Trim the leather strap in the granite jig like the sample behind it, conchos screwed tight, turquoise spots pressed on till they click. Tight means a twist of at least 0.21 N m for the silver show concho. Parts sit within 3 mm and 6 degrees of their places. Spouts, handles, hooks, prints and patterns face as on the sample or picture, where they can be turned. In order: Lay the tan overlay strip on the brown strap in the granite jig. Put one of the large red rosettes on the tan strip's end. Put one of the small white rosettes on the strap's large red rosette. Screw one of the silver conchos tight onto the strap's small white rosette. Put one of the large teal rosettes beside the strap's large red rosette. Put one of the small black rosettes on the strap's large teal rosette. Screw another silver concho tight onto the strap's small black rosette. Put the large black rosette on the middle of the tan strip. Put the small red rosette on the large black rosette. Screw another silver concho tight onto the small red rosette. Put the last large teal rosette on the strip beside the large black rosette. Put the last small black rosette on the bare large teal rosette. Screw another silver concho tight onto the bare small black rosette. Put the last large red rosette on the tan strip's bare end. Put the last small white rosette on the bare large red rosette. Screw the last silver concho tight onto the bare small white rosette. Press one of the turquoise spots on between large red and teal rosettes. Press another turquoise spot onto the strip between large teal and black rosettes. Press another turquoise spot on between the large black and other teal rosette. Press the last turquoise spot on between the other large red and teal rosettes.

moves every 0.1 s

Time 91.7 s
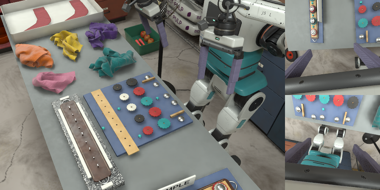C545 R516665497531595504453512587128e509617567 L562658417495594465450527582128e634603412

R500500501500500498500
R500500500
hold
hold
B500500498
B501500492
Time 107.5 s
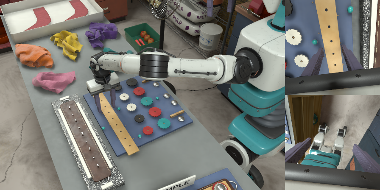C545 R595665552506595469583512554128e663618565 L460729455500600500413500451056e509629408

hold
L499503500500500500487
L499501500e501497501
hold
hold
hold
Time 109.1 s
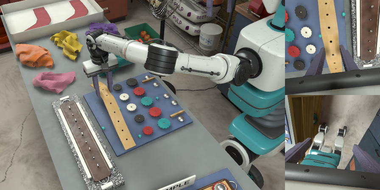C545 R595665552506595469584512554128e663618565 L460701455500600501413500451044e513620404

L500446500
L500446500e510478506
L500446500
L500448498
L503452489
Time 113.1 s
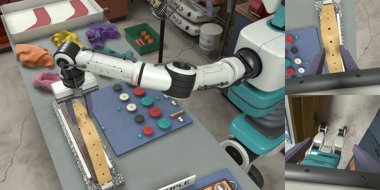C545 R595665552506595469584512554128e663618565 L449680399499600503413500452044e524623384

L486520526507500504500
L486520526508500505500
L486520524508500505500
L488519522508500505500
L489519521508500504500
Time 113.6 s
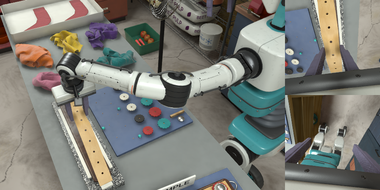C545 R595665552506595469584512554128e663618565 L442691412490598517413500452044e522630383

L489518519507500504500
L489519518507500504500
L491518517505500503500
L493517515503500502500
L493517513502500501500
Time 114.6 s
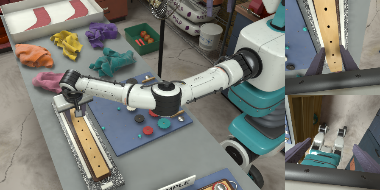C545 R595665552506595469584512554128e663618565 L434709426485595528412500452044e517641385

L497511506498500499500
L497511506
L497511504498500499500
L498509503498500499500
L499509503498500499500
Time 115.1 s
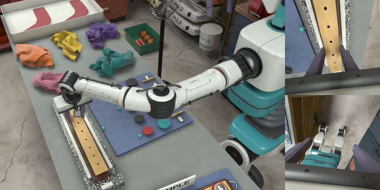C545 R595665552506595469584512554128e663618565 L433715429487596525412500452044e514648389

L499509502497500499500
L499508501494500497500
L499508501492500496500
L499508501492500496500
L500507500492500496500
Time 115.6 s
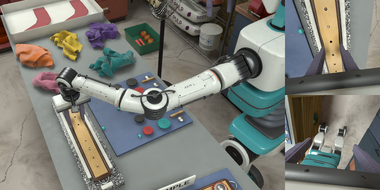C545 R595665552506595469584512554128e663618565 L432719429493599513412500452044e509659397

L500507500492499495500
L500507500492499495500
L500507501493500497500
L500506501494500498512
L500503500496500498500
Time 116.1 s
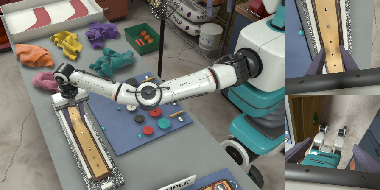C545 R595665552506595469583512554128e663618565 L433723429500600500412500452044e505664410

hold
hold
hold
hold
hold
L500494500
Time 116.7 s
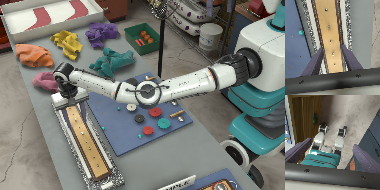C545 R595665552506595469584512554128e663618565 L433723429500600500412500452056e505664411

L500487500
L500479500
L500474500
L500476500
L500482500
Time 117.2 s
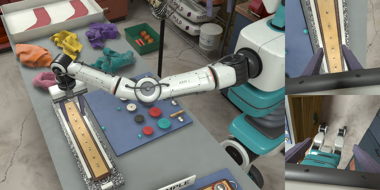C545 R595665552506595469584512554128e663618565 L432712429500600500412500452056e504660413

L500489500
L500493501
L500497501
hold
hold
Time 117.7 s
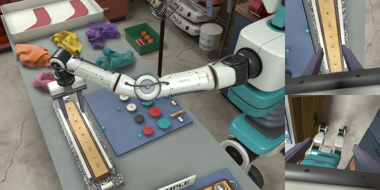C545 R595665552506595469583512554128e663618565 L432708429500600500412500452056e504658414

hold
B496500500
B485500500
B470500500
B456500500
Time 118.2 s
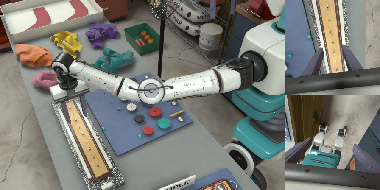C545 R599665545506595469584512554128e667618560 L437709422501600499412500452056e507658409

B447500500
B444500500
B445500499
B452500499
B463500500
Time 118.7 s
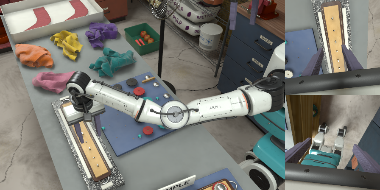C545 R616665521506595469584512554128e683618536 L453708398500600500412500452056e523658385

B478500500
L499501502500500500500
hold
hold
hold
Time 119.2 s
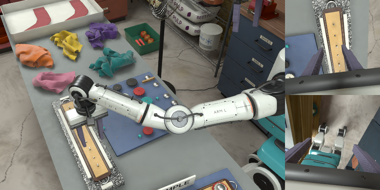C545 R617665519506595469584512553128e686618531 L455708396500600500412500452056e526659380

hold
hold
hold
L503500503500502500510
L507500506500505500500
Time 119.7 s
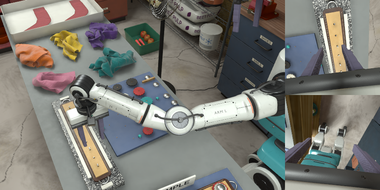C545 R618665519506595469584512554128e686618531 L456708397500600500411500454056e527659379

L510500508500509500500
L512500510500513500500
L514500512500516500500
L516500513500518499500
L517500515500519499500
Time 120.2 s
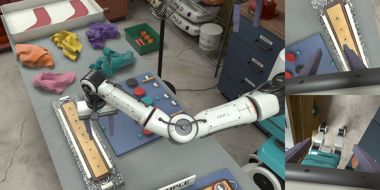C545 R618665519506595469584512554128e686618531 L463708403500600499402500480066e529661372

L516500515501519500500
L516500514501519500500
L517500514500518499500
L517500515500518499500
L516500514500519499500
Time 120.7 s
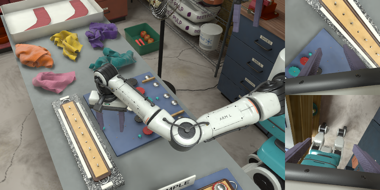C545 R618665519506595469584512554128e686618531 L472708411500600500401500516066e530660367

L516500514500519499500
L517500515501519500500
L517500515501518500500
L517500514500518499500
L516500514500519499500
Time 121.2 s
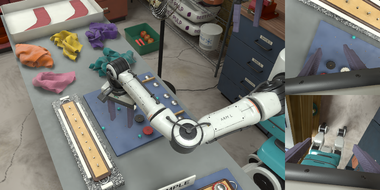C545 R618665519506595469584512554128e686618531 L482708419500600500413500550066e531660366

L517500514500519499500
L517500514500518500500
L516500515500518500500
L516500515500518500500
L516500515500519499500
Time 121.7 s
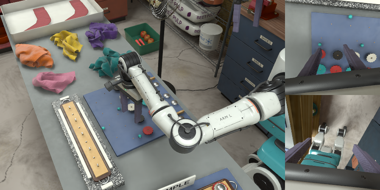C545 R618665519506595469584512554128e686618531 L491708427499600500436500577066e531661366

L517501514500519499500
L517500514500518500500
L517501514500518500500
L516501515500519499500
L516502515500519499500e498502506
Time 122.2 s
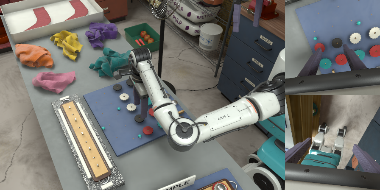C545 R618665519506595469584512554128e686618531 L500709435500600500467500594066e530663370

L516502514500518500500e498501506
L516503514500518500500
L516505514501519500500
L516507514501519500500
L516508513500518499500
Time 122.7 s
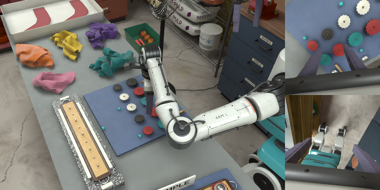C545 R618665519506595469584512554128e686618531 L509711443500600500502500600066e529665373

L514510513500518499500
L512513512500518500500
L511515509500518500500
L508515506500516500500
L505514504500512500500
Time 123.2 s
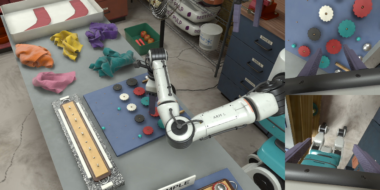C545 R618665519506595469584512554128e686618531 L514719447500600500534500594066e529669376

L503513502500507500500
L501510501500503500500
L500507500500501500500
L500504501
hold
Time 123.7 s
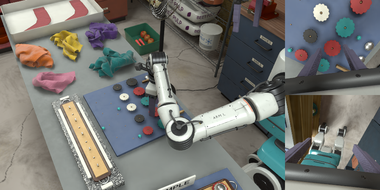C545 R618665519506595469584512554128e686618531 L515723448500600500538500592066e529670376

hold
hold
L500505499
L500510499
L500510499
L500507500
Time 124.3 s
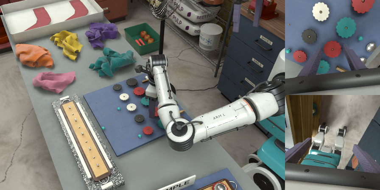C545 R618665519506595469584512554128e686618531 L515726448500600500538500592066e530671375

L500504500
hold
hold
L500500500500500500489
hold
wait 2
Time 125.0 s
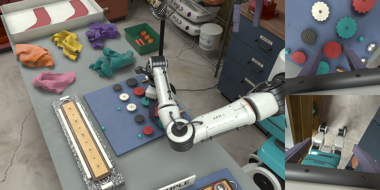C545 R618665519506595469584512554128e686618531 L515727448500600500538500592059e530671375

hold
hold
L500500500500500500497
hold
hold
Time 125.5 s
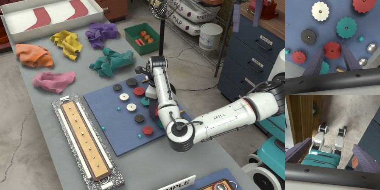C545 R618665519506595469584512554128e686618531 L515727448500600500538500592052e530671375

hold
L500493500
L499484499
L496473495500500500503
L492465489
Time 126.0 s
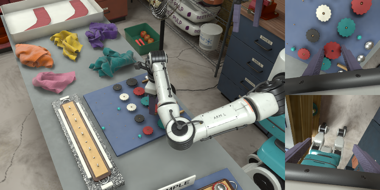C545 R618665519506595469584512554128e686618531 L514718446500600500538500592052e529669375

L483466478
L474473467
L469484460500500500503
L467494458500500500497
L466498457
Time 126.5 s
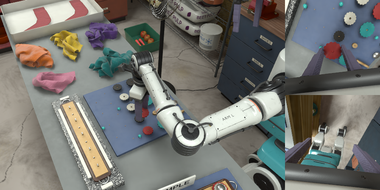C545 R618665519506595469584512553128e686618531 L498708427500600501538499592053e532658363

L465499456
L465500456
L466500456
L466500456
L465500457
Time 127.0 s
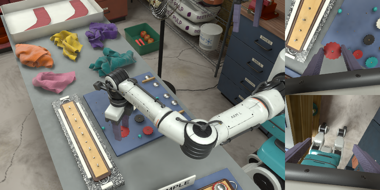C545 R618665519506595469584512553128e686618531 L480708403500600501538499592053e537647354

L465502457
L466504457
L468507460
L471510465
L480513475
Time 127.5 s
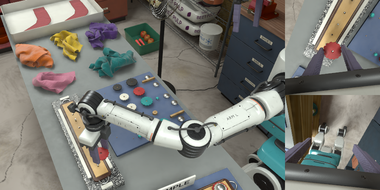C545 R618665519506595469584512553128e686618531 L463712381500600501538499592053e534653358

L488514484
L493511492
L497508498
L499504500499500500500
hold
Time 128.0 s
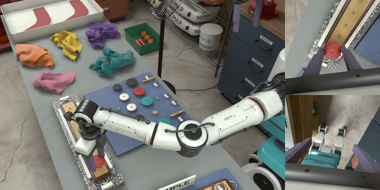C545 R618665519506595469584512554128e686618531 L460716378500600500538500592053e533656361

L500500501
hold
hold
hold
L500505500
L499510500500501500500
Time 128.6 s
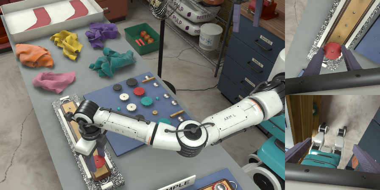C545 R618665519506595469584512554128e686618531 L460717378500600500538500592053e533656361

L499512500
L500512500
L500510500
L500507500
L500504501
